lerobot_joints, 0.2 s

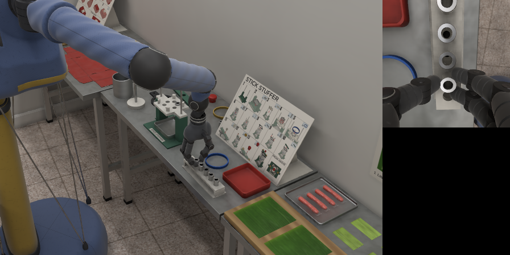R joints 91 72 -123 113 -60 -12 -54, 552 -524 70, 0 0 -100, -100 -3 0, 13, tips 0 -19 176, 15 16 178, -15 16 178. Torso joints 809. Base. Camera -200 -2009 1330, 36 75 -56, 90 -43 1
{"j1.pos": 90.7, "j2.pos": 72.3, "j3.pos": -122.7, "j4.pos": 112.6, "j5.pos": -60.1, "j6.pos": -11.8, "j7.pos": -54.4, "grip.pos": 8, "thumb_x.pos": 0.0, "thumb_y.pos": -18.9, "thumb_z.pos": 176.1, "index_x.pos": 15.2, "index_y.pos": 15.8, "index_z.pos": 177.7, "middle_x.pos": -15.2, "middle_y.pos": 16.3, "middle_z.pos": 178.2, "t1.pos": 809.4, "forward.pos": 0.0, "left.pos": 0.0, "turn_left.pos": 0.0}

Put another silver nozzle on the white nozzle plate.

{"j1.pos": 92.5, "j2.pos": 73.4, "j3.pos": -121.5, "j4.pos": 114.1, "j5.pos": -62.9, "j6.pos": -11.1, "j7.pos": -53.7, "grip.pos": 0, "thumb_x.pos": 0.0, "thumb_y.pos": -12.1, "thumb_z.pos": 173.6, "index_x.pos": 15.2, "index_y.pos": 11.0, "index_z.pos": 175.9, "middle_x.pos": -15.2, "middle_y.pos": 10.8, "middle_z.pos": 176.2, "t1.pos": 809.5, "forward.pos": 0.0, "left.pos": 0.0, "turn_left.pos": 0.0}
